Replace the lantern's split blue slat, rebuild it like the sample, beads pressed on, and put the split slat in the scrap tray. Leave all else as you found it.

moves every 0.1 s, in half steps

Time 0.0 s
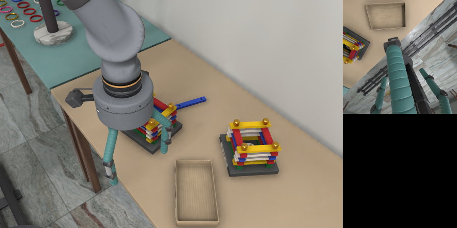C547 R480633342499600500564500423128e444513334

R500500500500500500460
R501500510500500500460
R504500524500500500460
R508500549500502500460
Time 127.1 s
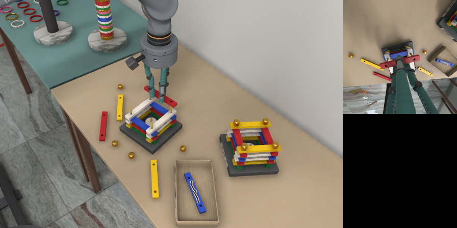C547 R492660418500600500599500483027e454548394

R502510500
R500510500
R500510500
R500512500
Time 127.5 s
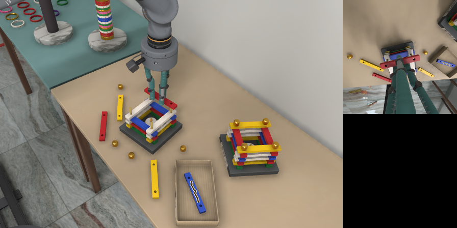C547 R492662418500600500599500483027e455549395

R500512500
R500510500
R500510500
R500512500
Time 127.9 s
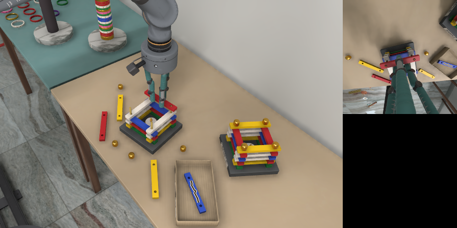C547 R492665418500600500599500483027e455551395

R500512500
R500512500
R500510500
R500510500
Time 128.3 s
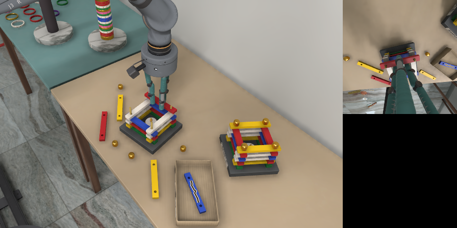C547 R492667418500600500599500483027e456553395

R500510500
R500510500
R500508500
hold
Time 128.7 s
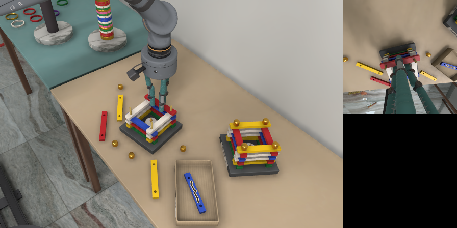C547 R492669418500600500599500483027e456555395

hold
hold
R500500500500500500516
hold
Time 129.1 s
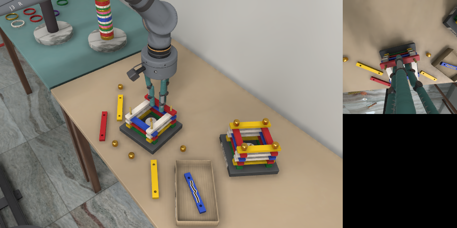C547 R492669418500600500599500483031e456555395

hold
hold
hold
hold
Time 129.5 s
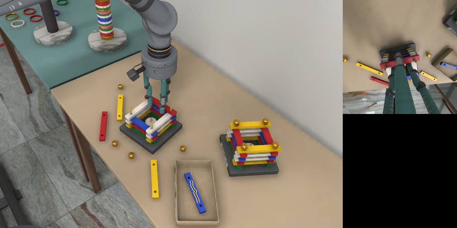C547 R492669418500600500599500483044e456555395

R500492500
R500478500
R498454500500502500500
R492428499500506500500
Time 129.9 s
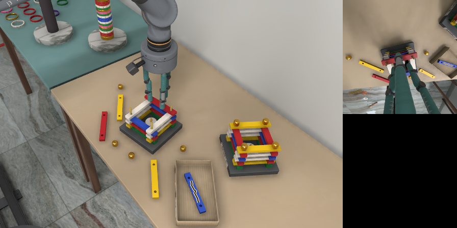C547 R492662418500600500598500482044e455550395

R474424496500514500500
R445444493500522502500
R423468490498528502500e449440508
R411482489498532502500
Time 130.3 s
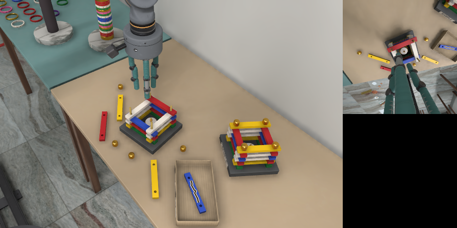C547 R479651416500600501594500465044e446536394

R401492488498534500500
R398502484498532500500
R400516484500532502500
R404534486500534502500
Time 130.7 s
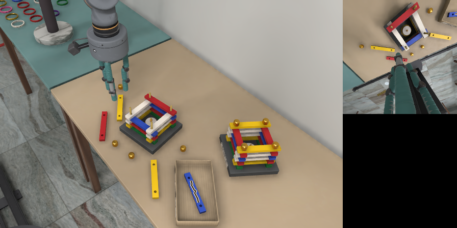C547 R458653413501600501582500443044e435527397

R421552491498534502500
R437570493498534502500
R457584494500536502500
R475592494500534502500
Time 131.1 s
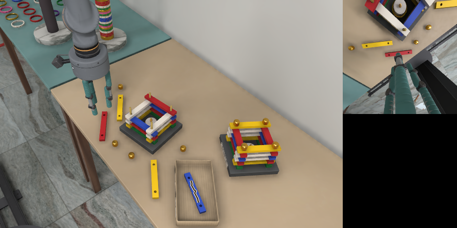C547 R445669412500600500564500423044e435535404

R490584497500524500500
R496562498500512500500
R498538500
R500518502
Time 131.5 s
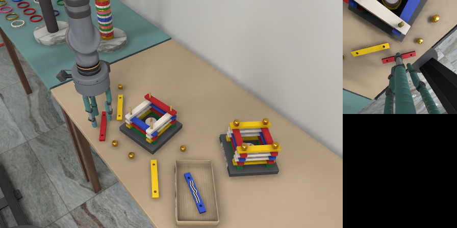C547 R444681411500600500557500418044e439548407

hold
hold
R500500500
hold
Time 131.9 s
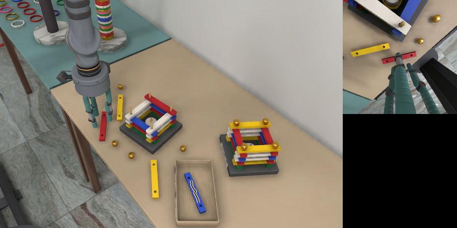C547 R444681411500600500557500418044e439549408

hold
R500510500
R500520500
R500528500
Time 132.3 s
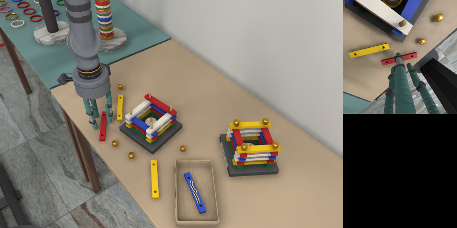C547 R444684411500600500557500418044e439551408

R500530500
R500524500
R500516500
hold
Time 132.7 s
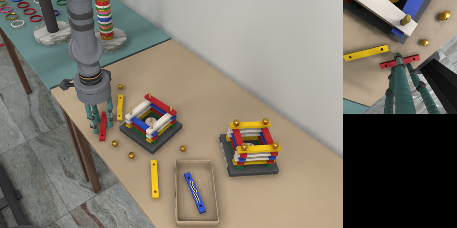C547 R444689411500600500557500418044e441556409

hold
R500500500500498500475
R500500500
R500500500500500500500
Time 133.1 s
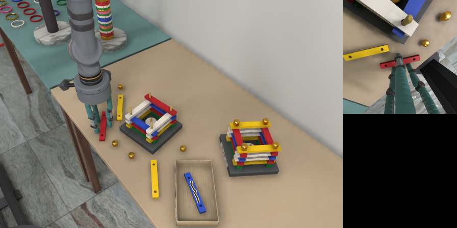C547 R444689412500600500558500419036e441556409

hold
hold
hold
hold
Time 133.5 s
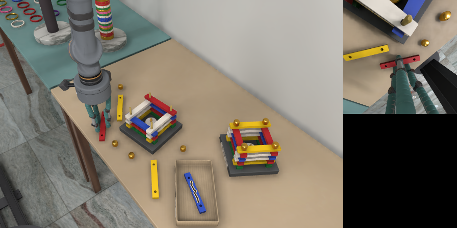C547 R444689412500600500558500418028e441556409

hold
hold
hold
R500484500500498500500
R502464500500494500500
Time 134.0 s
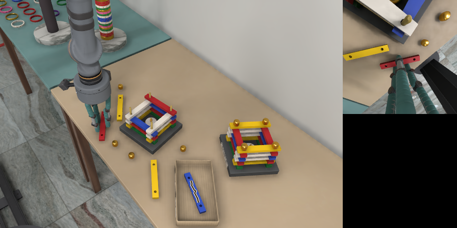C547 R444688412500600500558500419027e440555409

R506438498500482500500
R514420495500470500500
R525416492498464500500
R535426487498462502500
